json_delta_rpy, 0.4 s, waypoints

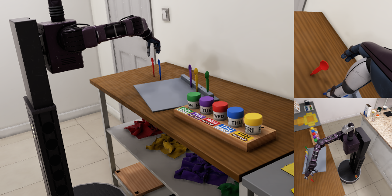R 609 148 157, 0 0 -100, 94 34 0, 70, tips 13 -2 105, 20 80 105, 6 80 105, -8 34 56, -18 33 50. Base. Camera -276 -1503 549, 42 84 -34, 88 -47 -9

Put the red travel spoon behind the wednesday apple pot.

{"arm": {"position": {"x": 6.6, "y": 27.9, "z": -12.7}, "rotation": {"roll": 0.0, "pitch": -0.4, "yaw": 0.3}, "thumb": {"thumb_x": -0.1, "thumb_y": -0.3, "thumb_z": 0.0}, "index": {"index_x": 0.1, "index_y": 1.5, "index_z": -0.1}, "middle": {"middle_x": 0.0, "middle_y": 0.0, "middle_z": -0.2}, "ring": {"ring_x": -0.1, "ring_y": 0.0, "ring_z": -1.0}, "little": {"little_x": -0.5, "little_y": 0.0, "little_z": -0.8}}, "base": {"forward": -0.1, "left": 0.0, "turn_left": 0.0}}
